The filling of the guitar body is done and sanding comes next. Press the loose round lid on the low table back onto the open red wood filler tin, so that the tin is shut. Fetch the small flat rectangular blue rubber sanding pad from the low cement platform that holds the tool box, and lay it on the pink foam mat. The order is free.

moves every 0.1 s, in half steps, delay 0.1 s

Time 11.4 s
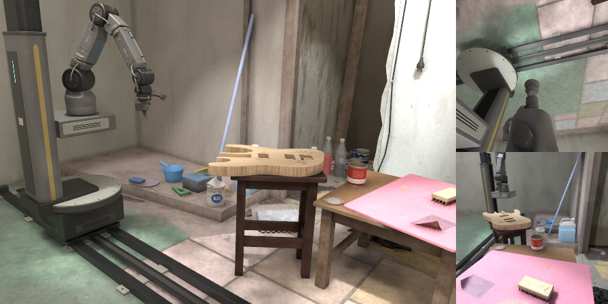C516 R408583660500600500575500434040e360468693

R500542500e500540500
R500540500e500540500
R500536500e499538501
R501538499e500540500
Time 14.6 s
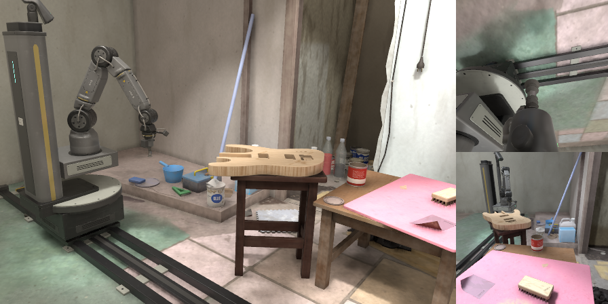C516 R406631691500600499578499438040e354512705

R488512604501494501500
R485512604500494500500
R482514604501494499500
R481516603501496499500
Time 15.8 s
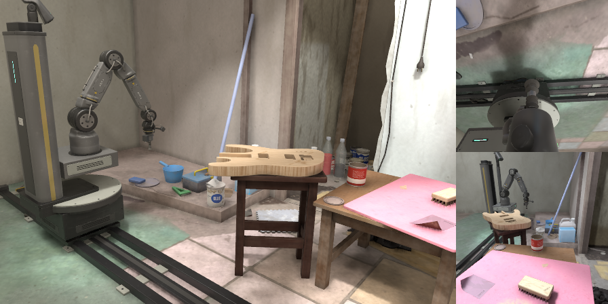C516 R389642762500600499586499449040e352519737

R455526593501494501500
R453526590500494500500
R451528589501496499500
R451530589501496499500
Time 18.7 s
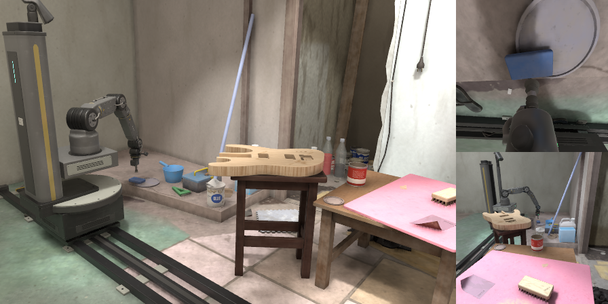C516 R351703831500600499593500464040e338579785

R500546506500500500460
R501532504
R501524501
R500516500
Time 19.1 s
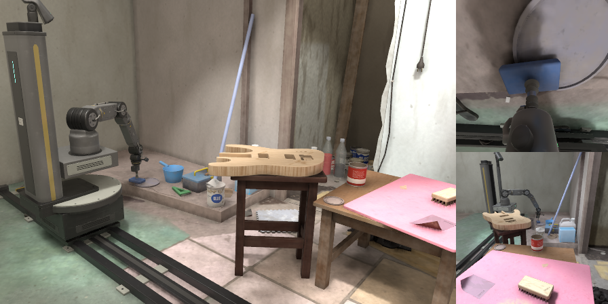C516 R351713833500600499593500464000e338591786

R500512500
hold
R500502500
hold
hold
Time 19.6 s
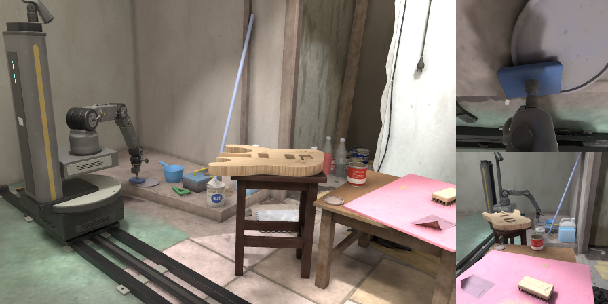C516 R351715833500600500593500464000e338593786

R500480500500502500500
R500456500
R501436499500502500500
R503422497500502500500
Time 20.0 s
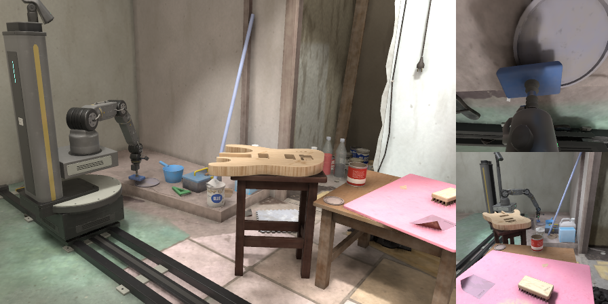C516 R351708832500600500593500463000e338588786

R507406493500502500500
R510398488500504500500e495404483
R515398484
R519400479499502501500
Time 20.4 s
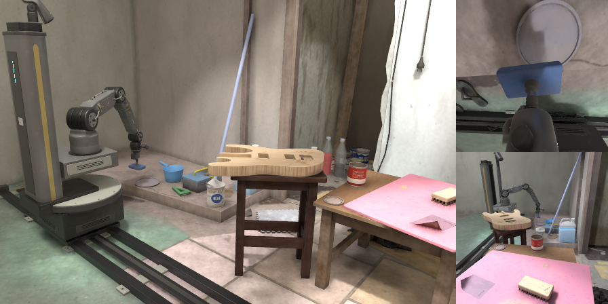C516 R353687831500600501592500461000e338568783

R525402474499504501500
R528404469
R534408463499502499500
R537410460499504499500
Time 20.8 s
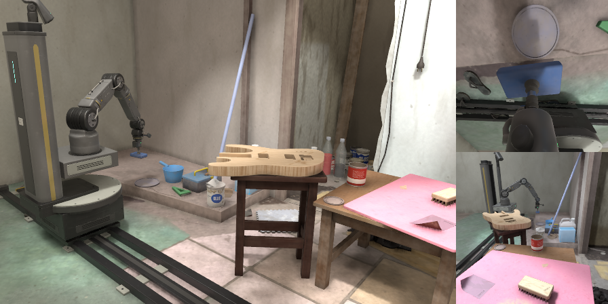C516 R359665824500600501591500459000e339549775

R541414456
R544418454499504501500
R547422451499504501500
R549426447500504500500
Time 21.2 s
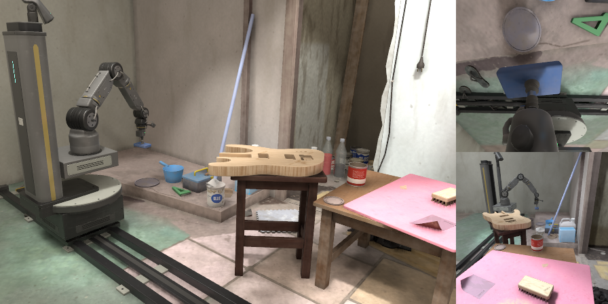C516 R370644813500600500590500456000e342530760

R552430444500504500500
R553432443
R555432441499504501500
R556434440
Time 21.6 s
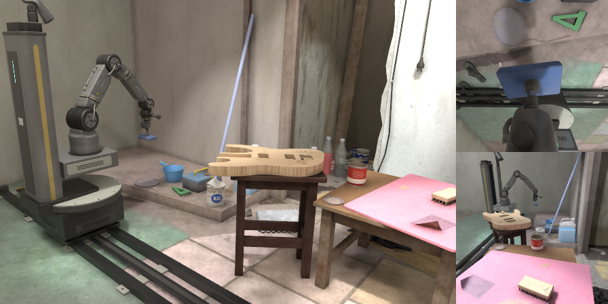C516 R380630801500600501589500454000e343523750

R556436440499504499500
R556434440499504499500
R555434441500504500500
R556434443500504500500
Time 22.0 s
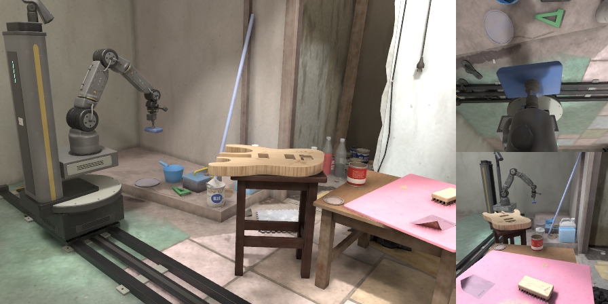C516 R393615788500600500588500452000e343516738

R556434443
R556434440500502500500
R556436440500504500500
R555436441
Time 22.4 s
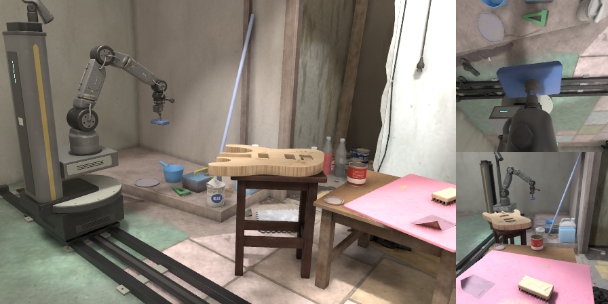C516 R407599773500600501586500449000e342512727

R555434441499504501500
R553436443
R544448451499502499500
R534460463499502499500
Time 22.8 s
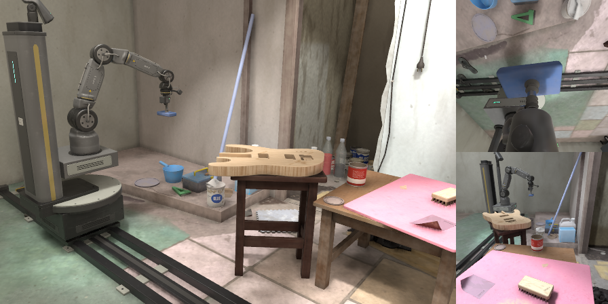C516 R418585760500600500585500447000e343511722

R524472475500502500500
R515484486500502500500
R507494493
hold
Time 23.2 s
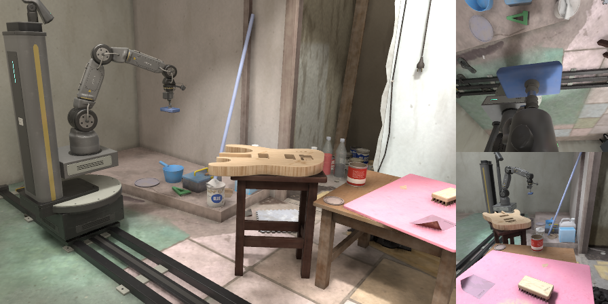C516 R422581757500600500584500446000e344511722

R500500500
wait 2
B500497500
B500494500
B500490500
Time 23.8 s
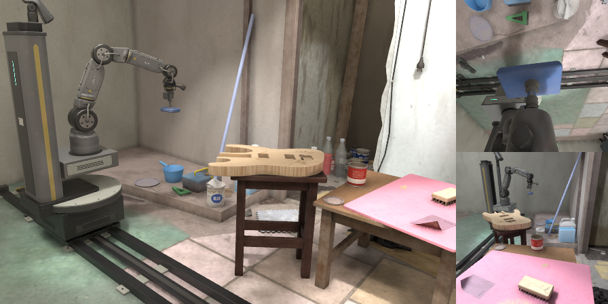C516 R423581756500600500584500446000e345511721

B500486500
B500481500
B500477500
B500473500
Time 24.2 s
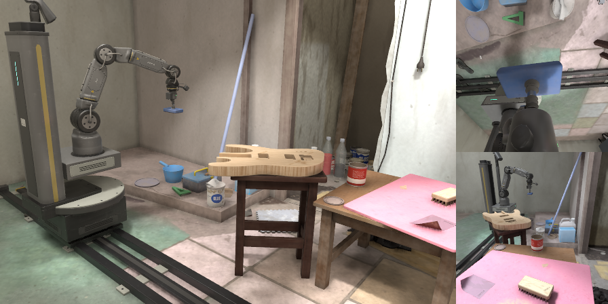C516 R428581752500600500584500446000e349511717

B500470500
B500466500
B500462500
B500458500
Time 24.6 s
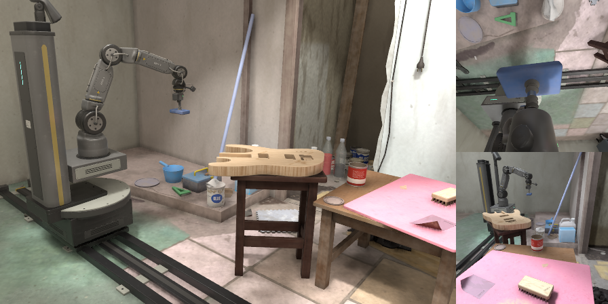C516 R438581742500600500584500446000e359511709

B500455500
B500452500
B500450500
B500446500
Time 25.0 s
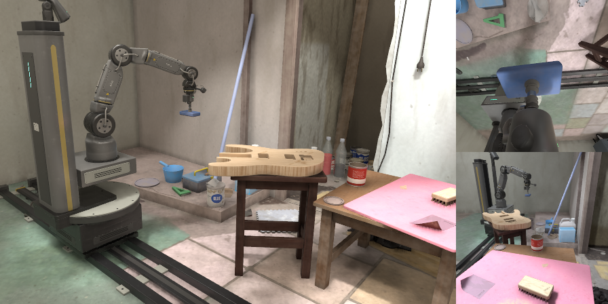C516 R454581729500600500584500446000e374511695

B500443500
B500441500
B500439500
B500436500
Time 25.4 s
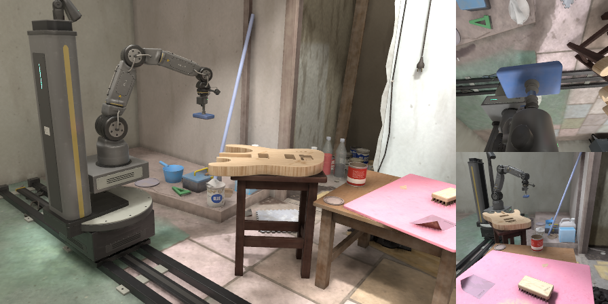C516 R473581712500600500584500446000e393511679

B500434499
B500432499
B500431500
B500429500
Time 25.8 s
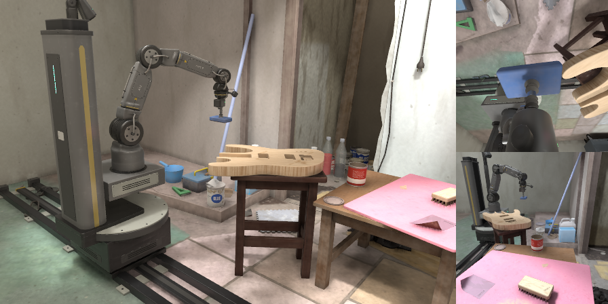C516 R499581689500600500584500446000e421511654

B500428500
B500428500
B500427500
B500426500
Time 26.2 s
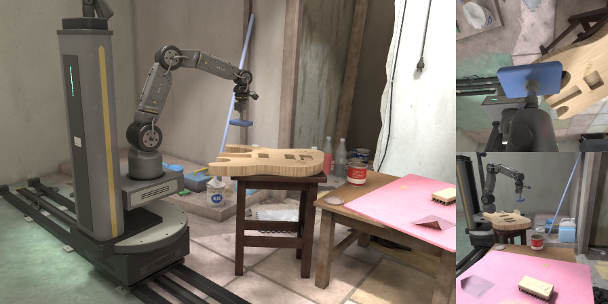C516 R520581671500600500584500446000e440511638

B500426500
B500427500
B500427500
B500427500
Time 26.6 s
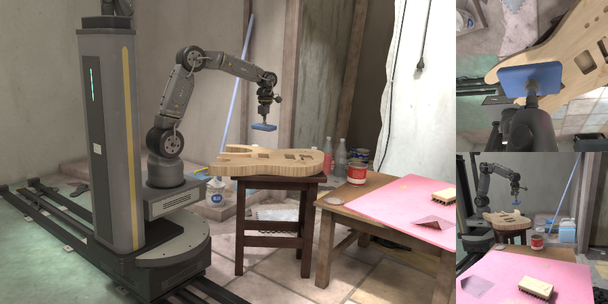C516 R545581649500600500584500446000e464511617

B500428500
B500429500
B500431500
B500432500
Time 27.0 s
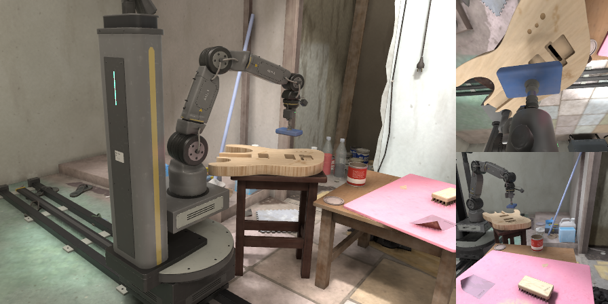C516 R569581628500600500584500446000e489511595

B500434500
B500435500
B500438500
B500440500
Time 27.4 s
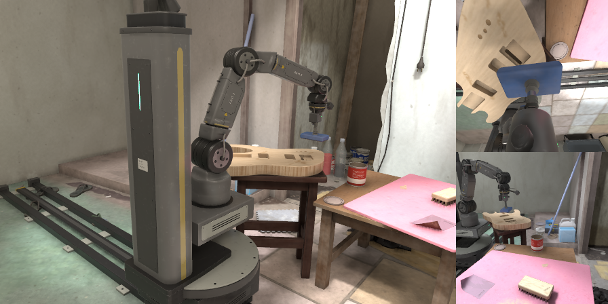C516 R594581606500600500584500446000e516511571

B500443500
B500446499
B500448499
B500451500
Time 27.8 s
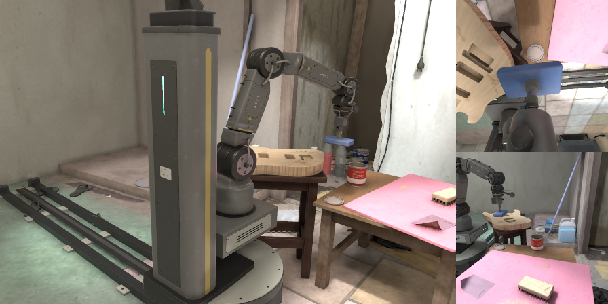C516 R610581591500600500584500446000e531511559

B500455500
B500458500
B500461500
B500465500
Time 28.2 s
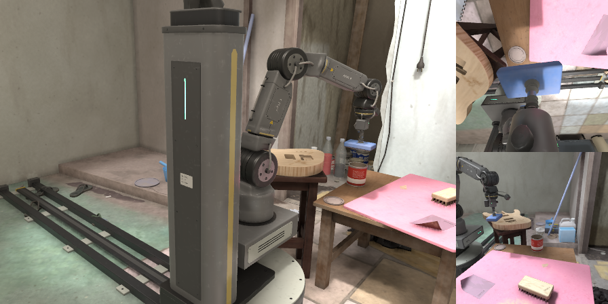C516 R627581577500600500584500446000e550511542

B500469500
B500473500
B500477500
B500481500
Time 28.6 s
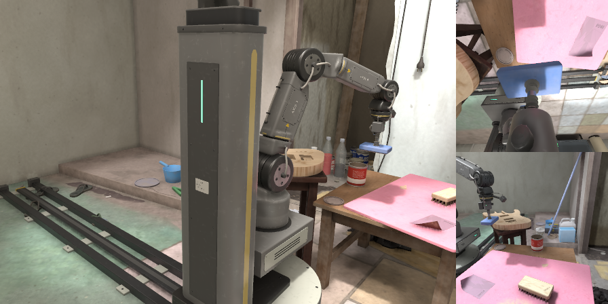C516 R636581569500600500584500446000e559511534

B500485500
B500489500
B500493500
hold
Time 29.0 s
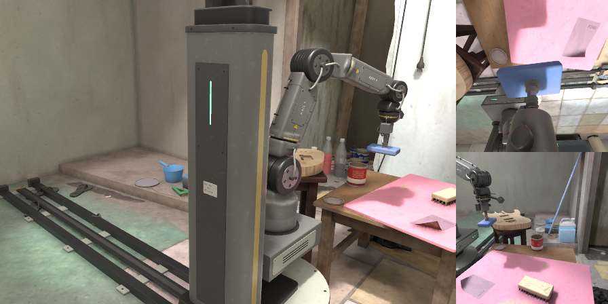C516 R640581565500600500584500446000e562511531

hold
hold
hold
R503520503
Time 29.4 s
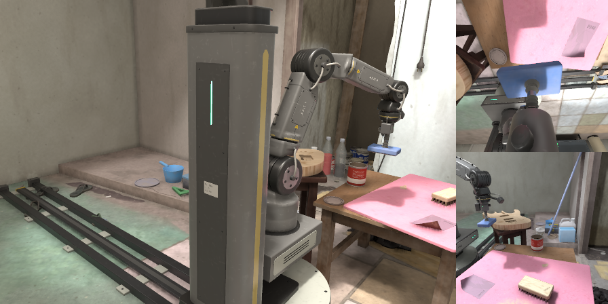C516 R640581565500600500584500446000e563511531

R507542507
R511562512500502500500
R512576513
R514592515
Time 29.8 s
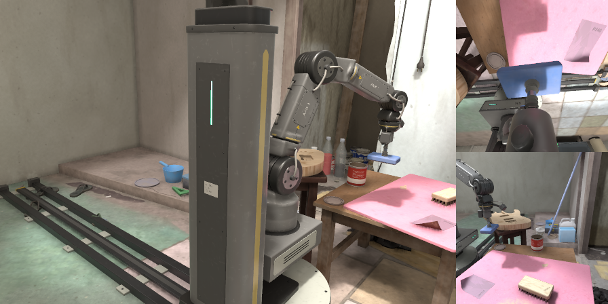C516 R642592567500600500584500445000e566512533

R514602515500502500500
R511604512
R510602510501502499500
R507592507
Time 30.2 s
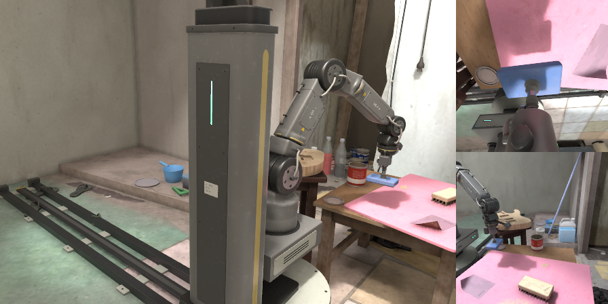C516 R645614570499600500583500444000e575519540

R504578504500502500500
R501562501
R501550501500502500500
R500536500
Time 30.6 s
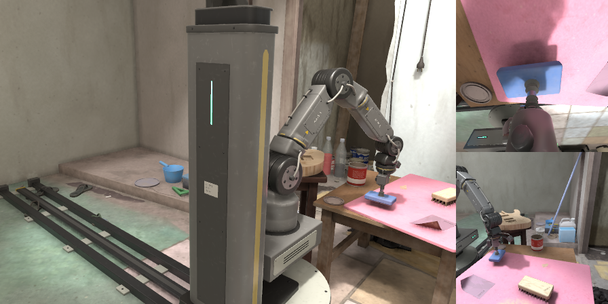C516 R646631571499600500582500443000e583525545

R500526500
R500516500500502497500
R500512500
hold
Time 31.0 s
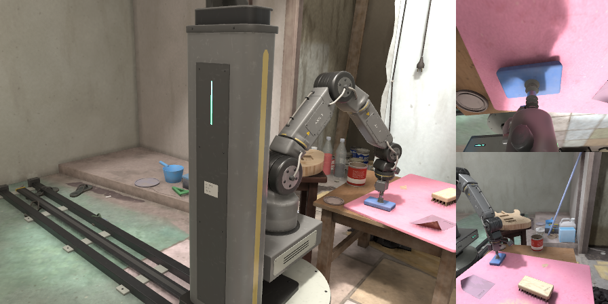C516 R646636571500600500581500442000e585528547

hold
hold
R500502500499500501530
hold
hold
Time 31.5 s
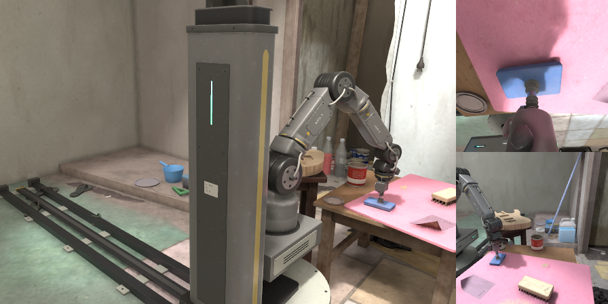C516 R646636571500600499581499442000e585528547

hold
hold
hold
R500498500
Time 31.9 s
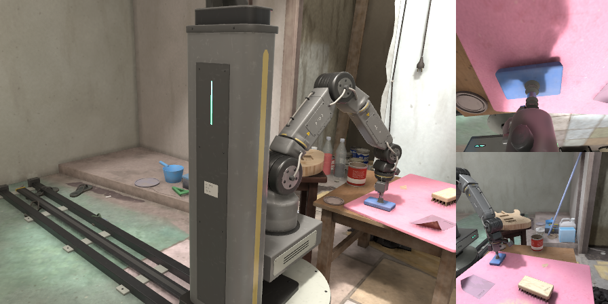C516 R646637571500600499581500442040e585529547

R500494500
R499484501
R499468501
R488452505
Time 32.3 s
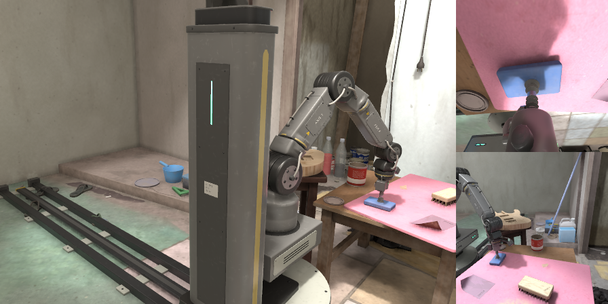C516 R646634571500600499581499442040e584527546

R474440510501502499500
R450446516501506501500
R424468527501506501500
R408488533500506500500
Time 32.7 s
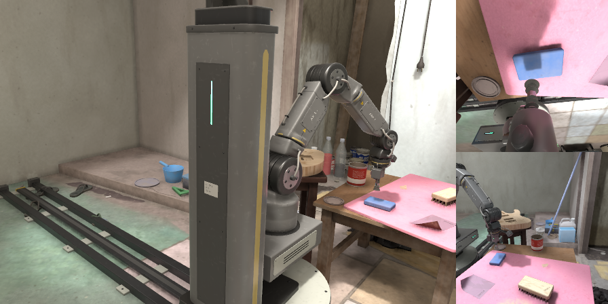C516 R639623573500600500580500440040e576521544

R403500533499506501500
R411506531499506501500
R427506527500506500500
R443506520500506500500
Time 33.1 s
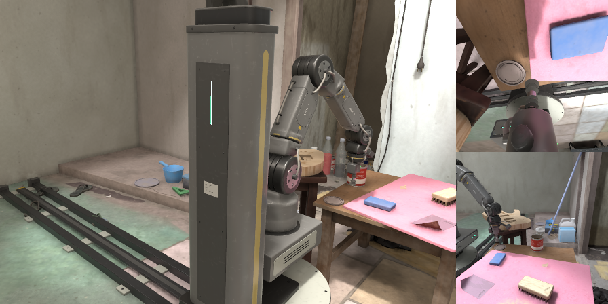C516 R617622581500600500577500436040e563515543

R458504514500504500500
R473502509
R483500505
R491500505
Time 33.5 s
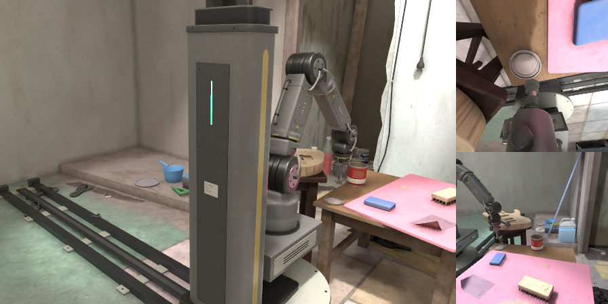C516 R609623584500600500575499434040e561514542

R497500503
hold
R500500500
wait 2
R499516501
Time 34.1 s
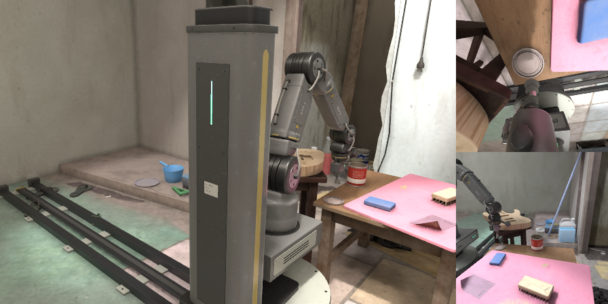C516 R608623584500600500576500435040e560514542

R497534506
R497550506
R497556506
R498552504
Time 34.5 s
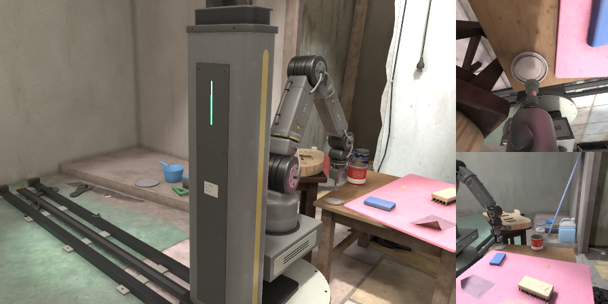C516 R607632585500600499576500435040e563516546

R500542503500502500460
R499530501
R499520501
R500514500
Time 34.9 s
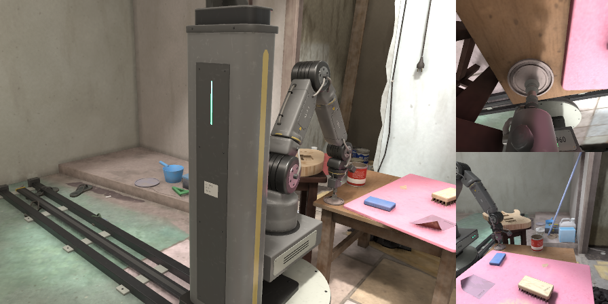C516 R607640586500600499575500434000e567521552

R500510500
hold
hold
R506482497
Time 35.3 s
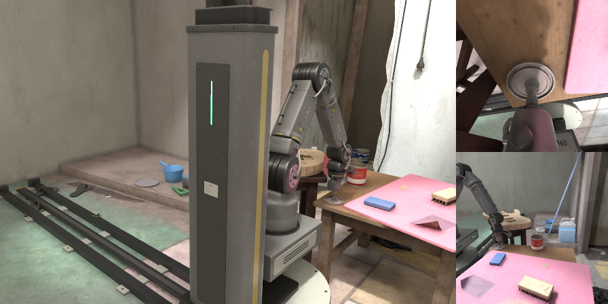C516 R607642586500600500575500434000e568521553

R512458495
R518436499
R527422508
R536414521
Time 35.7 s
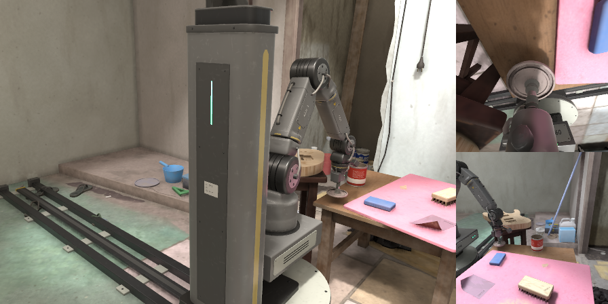C516 R611628586500600500575500434000e564517547

R543412531
R546416544
R550424557
R551440570
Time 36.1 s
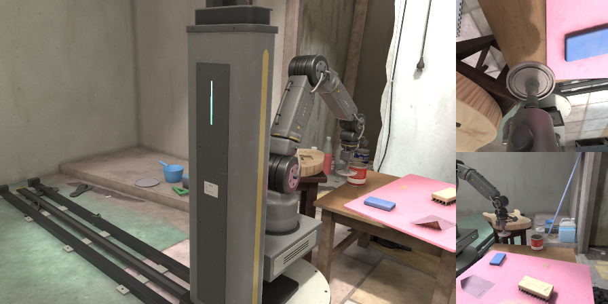C516 R620612594500600499575500434000e563516545

R554456581
R555476588e536550559
R555488591e540562564
R553496595e546574564
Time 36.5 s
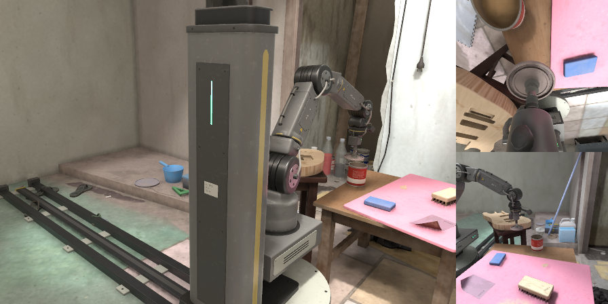C516 R633603615500600499575499434000e572527559

R553500593
R545506581
R537510567
R527512546
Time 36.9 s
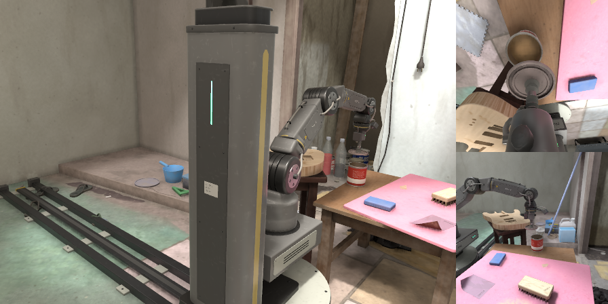C516 R642604631500600499575499434000e581542568

R519516529
R511512517
R505510509
R503506503
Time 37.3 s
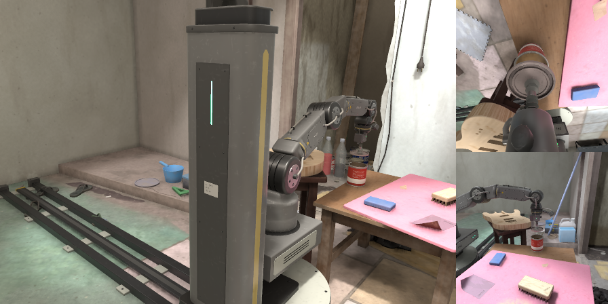C516 R646607637500600499575500434000e586556573

hold
hold
R499516499
R500534497
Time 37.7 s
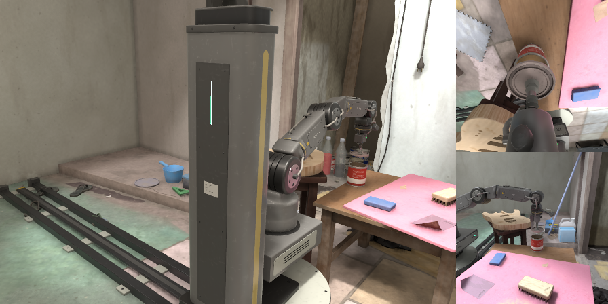C516 R646608637500600500575500434000e587557573

R500540497
R500538497
R499528499
R500520500
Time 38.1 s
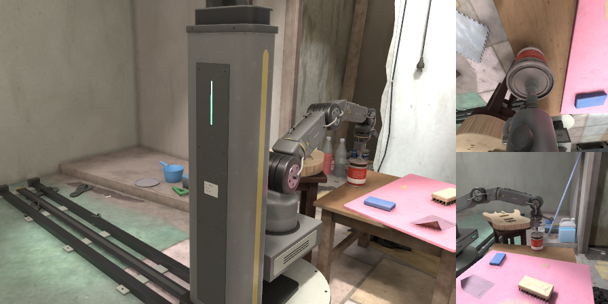C516 R646617637500600499575500434000e586557574

R500516500
R500516500
R500520500
R500528500
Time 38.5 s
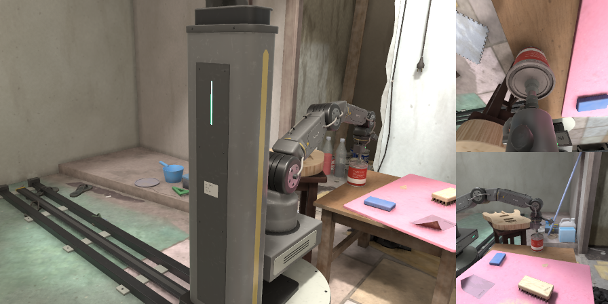C516 R646619637500600500575500434000e586557574

R500536500
R499538499
R499534499
hold
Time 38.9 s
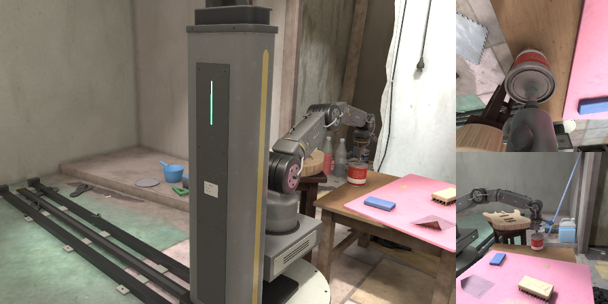C516 R646621637501600500575500434000e586557574

hold
R500522500499500501530
R500516500
R500508500
R500502500
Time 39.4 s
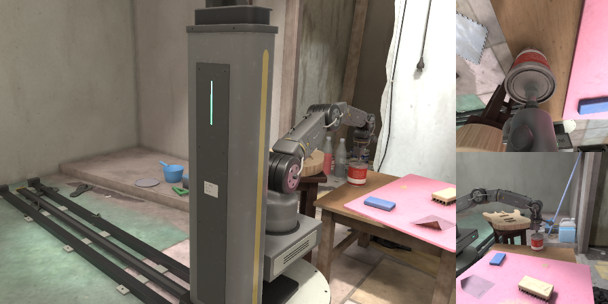C516 R646621637500600500575500434040e586558574

R500496500
R500490500
R497480497
R495466494
